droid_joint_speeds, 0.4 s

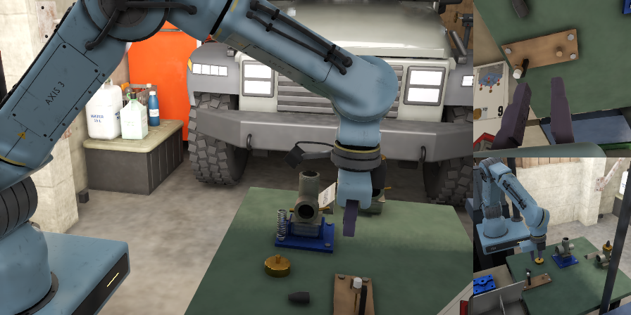R joints 2 36 20 86 -33 72 0, 612 98 986, -1 0 -100, 0 100 0, 24. Torso joints 487. Camera 583 -531 1300, -21 92 -34, 97 23 0

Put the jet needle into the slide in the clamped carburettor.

[0.21, 0.16, 0.02, -0.02, -0.04, -0.14, -0.11, 0.67, 0.002]
